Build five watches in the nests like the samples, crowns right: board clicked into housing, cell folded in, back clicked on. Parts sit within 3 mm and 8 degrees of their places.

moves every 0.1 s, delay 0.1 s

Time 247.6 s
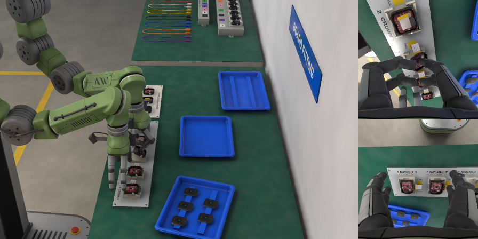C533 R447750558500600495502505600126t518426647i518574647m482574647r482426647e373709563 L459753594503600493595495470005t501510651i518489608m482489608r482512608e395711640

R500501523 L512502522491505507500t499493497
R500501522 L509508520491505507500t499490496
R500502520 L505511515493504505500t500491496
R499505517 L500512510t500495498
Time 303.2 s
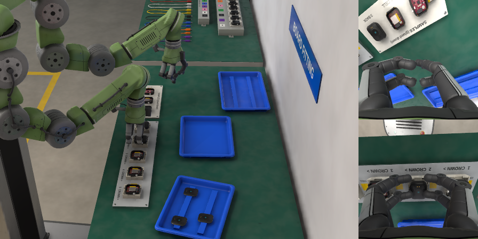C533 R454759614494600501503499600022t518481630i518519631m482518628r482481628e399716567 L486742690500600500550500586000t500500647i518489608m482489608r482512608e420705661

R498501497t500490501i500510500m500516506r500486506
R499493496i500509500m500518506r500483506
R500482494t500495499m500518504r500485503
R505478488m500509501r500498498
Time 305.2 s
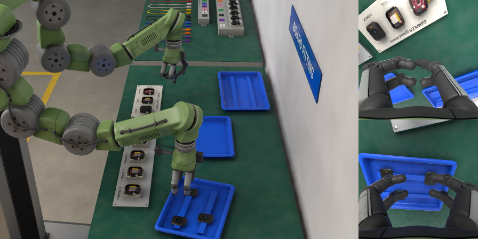C533 R498751539498600500517500598042t518471630i518529631m482530631r482471631e423705545 L487742690500600500550500586000t500500647i518489608m482489608r482512608e420705661

R521500462500503498500
R516504471499502498500
R510511482499501498500
R505514491
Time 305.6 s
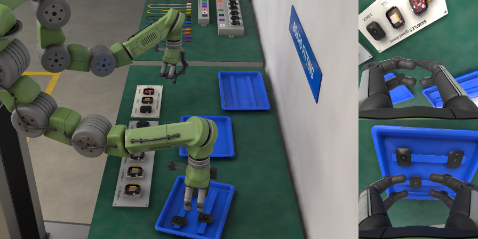C533 R507753523499600500521500598042t518471630i518529631m482530631r482471631e432701538 L487742690500600500550500586000t500500647i518489608m482489608r482512608e420705661

R502511497
R500507500
hold
hold
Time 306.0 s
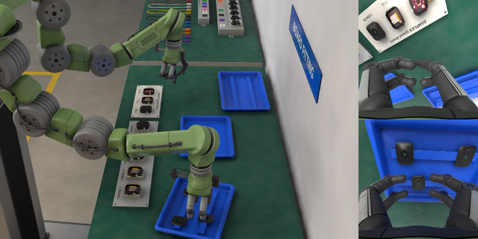C533 R508757522500600500521500598042t518471630i518529631m482530631r482471631e433702537 L487742690500600500550500586000t500500647i518489608m482489608r482512608e420705661

hold
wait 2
R498506500e502508500
R498512499e502510500
R499514499e501505500
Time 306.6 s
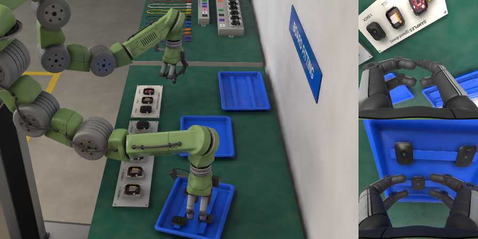C533 R508758522500600500521500598042t518471630i518529631m482530631r482471631e433704537 L487742690500600500550500586000t500500647i518489608m482489608r482512608e420705661

R500512500
R498512500
R499508500
hold
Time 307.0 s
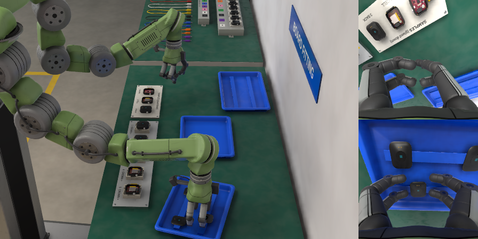C533 R508764522500600500521500598042t518471630i518529631m482530631r482471631e432706537 L487742690500600500550500586000t500500647i518489608m482489608r482512608e420706661

R499501500
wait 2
Rt500506500i500495499m500495500r500505500
hold
Ri500495499
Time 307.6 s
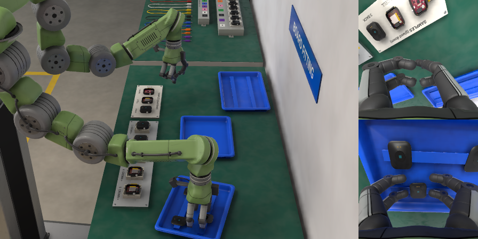C533 R508765522501600500521500598040t518472630i518528631m482529630r482471630e432706537 L487742690500600500550500586000t500500647i518489608m482489608r482512608e420706661

R498501499t500502500i500495500m500495500r500505500
Rm500495500
Rt500502500
Rt500498500i500500501m500500501r500500501
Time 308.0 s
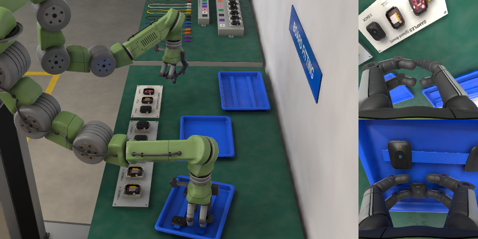C533 R508765522501600500521500598029t518477630i518522630m482524630r482477630e432707537 L487742690500600500550500586000t500500647i518489608m482489608r482512608e420706661

Rt500500499i500497499m500496499r500504499
Rt500502498i500494497m500493497r500507497
Rt500504498i500492496m500491496r500509496
Rt500503499
Ri500497499m500491497
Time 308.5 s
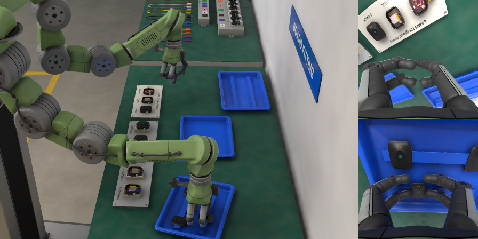C533 R508765522501600500521500598021t518479629i518516628m482523630r482477630e432707537 L487742690500600500550500586000t500500647i518489608m482489608r482512608e420706661

R498497500
R498490500
R499480500t500499502i500508503m500497500r500502500
R498471501r500503500
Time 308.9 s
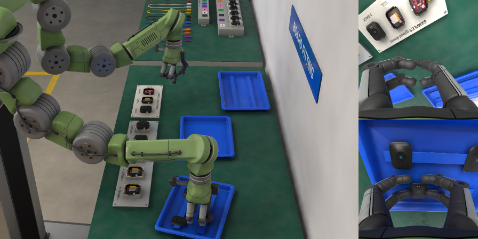C533 R508764522500600500521500598017t518480628i518513627m482523631r482477630e432706537 L487742690500600500550500586000t500500647i518489608m482489608r482512608e420706661

R495471506500499500500t500499502i500506503m500496500
R490478513r500504500
R483486522500498501500i500501501m500495499
R476494533500497501500
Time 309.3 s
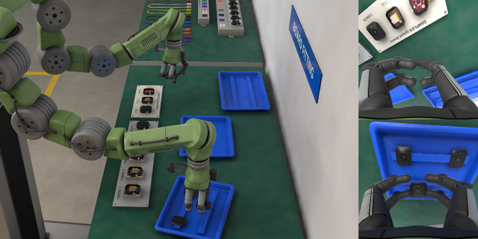C533 R506753525501600500520500598025t518479631i518520630m482523632r482477631e431704538 L487742690500600500550500586000t500500647i518489608m482489608r482512608e420706661

R471498541500497500500m500495498r500505498
R468499545500496501500
R467499547501496501500r500506498
R467499547501496501500m500494497r500506497
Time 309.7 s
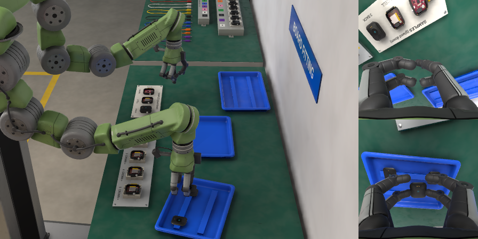C533 R494751541501600499515501599026t518479631i518521631m482523632r482477632e420709546 L487742690500600500550500586000t500500647i518489608m482489608r482512608e420706661

R466499547500496501500r500507497
R466499547500496501500
R466500547501496501500m500493496r500508496
R467500546501497501500
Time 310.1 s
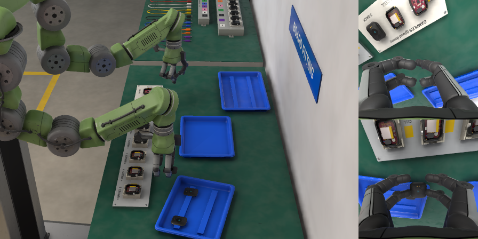C533 R480750562501600499509501600026t518479631i518521631m482523632r482477632e407712552 L487742690500600500550500586000t500500647i518489608m482489608r482512608e420706661

R468499544501497501500
R470499542501496501500m500492496r500508496
R474499536500497500500r500509496
R479500528500498500500m500491496r500509495
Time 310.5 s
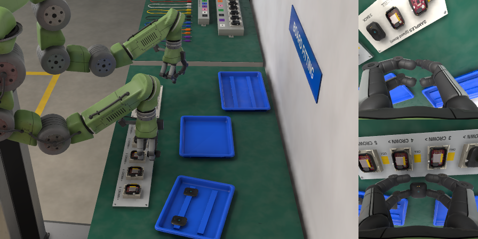C533 R466750581500600500504500600026t518479631i518521631m482523631r482477632e398714556 L487742690500600500550500586000t500500647i518489608m482489608r482512608e420706661

R485500520501498501500
R490499513m500490496r500510495
R494499507
Rm500490495
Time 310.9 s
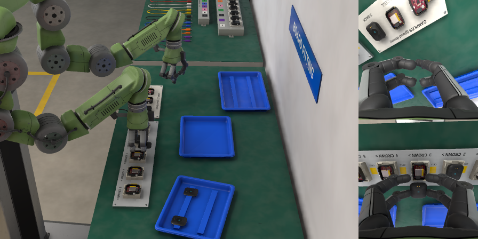C533 R459750591500600499502501600026t518479631i518521631m482523631r482477631e395714558 L487742690500600500550500586000t500500647i518489608m482489608r482512608e420706661

Rm500489495r500511495e493480496
Re493480496
Re493480496
Rm500488495e493480496
Rm500488494r500512494e493480496
Rm500487494e493480496
Rr500513494e493480496
Re493480496
Rm500486494
R496502499r500514493
R492505499m500486493
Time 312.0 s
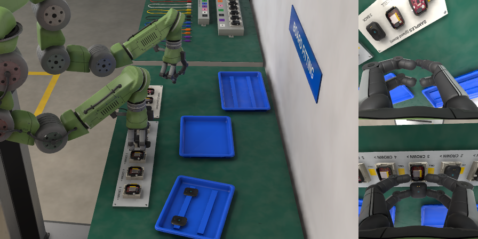C533 R459750592500600500502500600026t518479631i518521631m482523631r482477631e395714558 L487742690500600500550500586000t500500647i518489608m482489608r482512608e420706661

R489509499m500485493
R486512499r500515493e488507494
R486513499e486505494
R491513499m500484493e490504495
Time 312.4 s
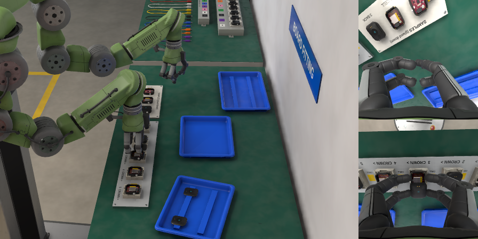C533 R454753592500600500502500600026t518479631i518521631m482523631r482477631e391717557 L487742690500600500550500586000t500500647i518489608m482489608r482512608e420706661

R496511499m500484492r500516492e495504497
R499508499
R499505499m500483492
Rr500517492
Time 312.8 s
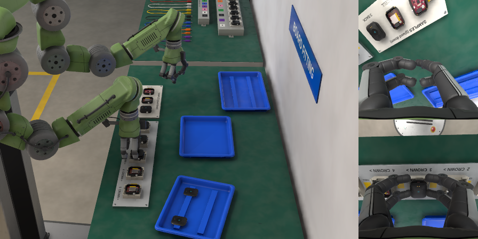C533 R452758591500600500502500600026t518479631i518521631m482523631r482477631e388718555 L487742690500600500550500586000t500500647i518489608m482489608r482512608e420706661

hold
Rm500482491
Rr500518491
Rt500494500i500506500m500488492r500511492
Rt500488501i500512501m500494495r500505495
Rt500489502i500512502m500497496r500503497
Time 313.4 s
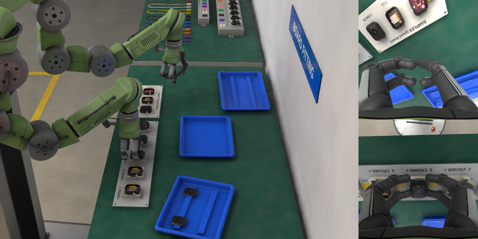C533 R452759591500600500502500600028t518478631i518522631m482523631r482477631e388719555 L487742690500600500550500586000t500500647i518489608m482489608r482512608e420706661

Rm500498498r500501499
Rm500500499r500499500
Ri500501500m500502500r500497500
Rm500504501r500495501
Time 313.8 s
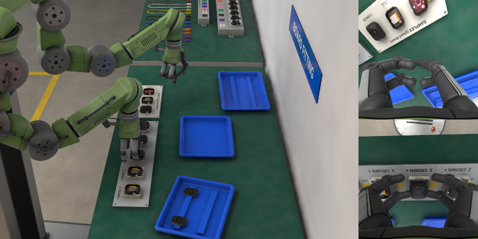C533 R452759591500600500502500600050t518467633i518533633m482523629r482476629e388719555 L487742690500600500550500586000t500500647i518489608m482489608r482512608e420706661

Rm500507503r500492503
Rm500508503r500493503
Rr500495502
Rm500504501r500497501
